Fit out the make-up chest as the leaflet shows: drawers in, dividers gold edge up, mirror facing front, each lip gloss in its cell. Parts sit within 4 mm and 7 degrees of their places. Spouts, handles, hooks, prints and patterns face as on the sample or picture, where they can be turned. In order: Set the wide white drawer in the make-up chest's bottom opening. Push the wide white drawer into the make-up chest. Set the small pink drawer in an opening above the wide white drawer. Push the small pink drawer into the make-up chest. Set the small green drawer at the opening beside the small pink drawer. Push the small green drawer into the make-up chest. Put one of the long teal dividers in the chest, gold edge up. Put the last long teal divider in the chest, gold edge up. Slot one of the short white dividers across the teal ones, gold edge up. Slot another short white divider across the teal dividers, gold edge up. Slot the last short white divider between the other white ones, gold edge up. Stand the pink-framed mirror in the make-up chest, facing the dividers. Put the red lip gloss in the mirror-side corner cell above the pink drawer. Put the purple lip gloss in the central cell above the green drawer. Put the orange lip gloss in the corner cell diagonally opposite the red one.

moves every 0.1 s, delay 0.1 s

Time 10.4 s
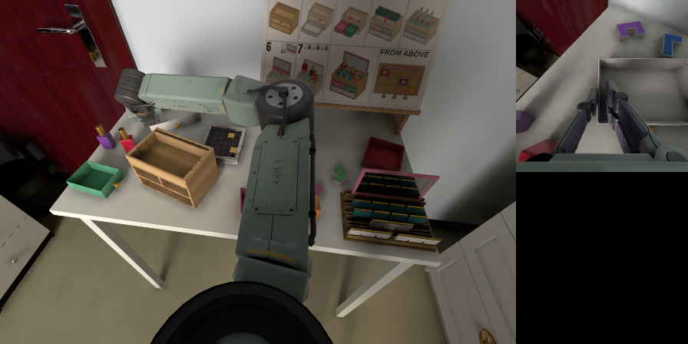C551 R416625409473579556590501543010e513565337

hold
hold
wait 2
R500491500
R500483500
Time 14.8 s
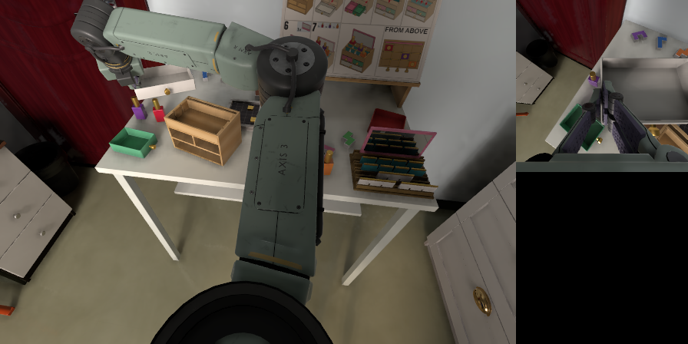C551 R417590404479579558594500533002e513546332

R511496466500520500500e497495499
R511500466500520499500e494487496
R511500465500520499500e490481494
R510500465500520499500e489483494
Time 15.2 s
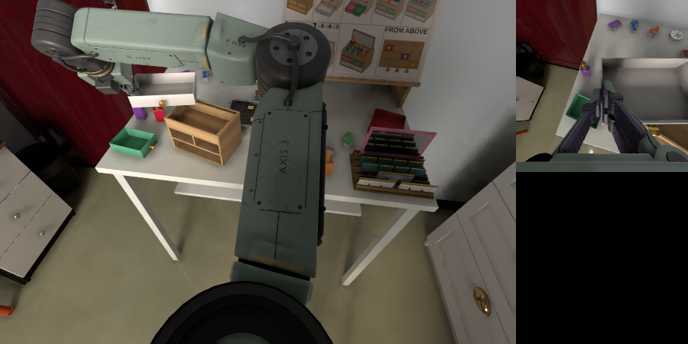C551 R422587390496579562600500506002e512542331

R510502465499520499500e488488496
R511505465499520499500e487490497
R511509465499520499500e487494499
R510516466499519499500
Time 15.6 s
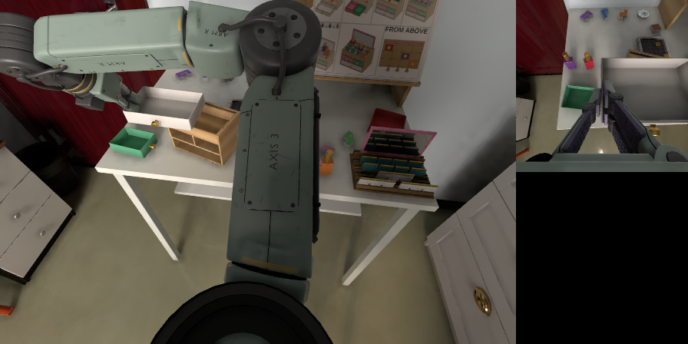C551 R426587377512579561598500481002e508536329

R508530473499516499500
R506544481500511499500
R504553490500506500500
R502552497
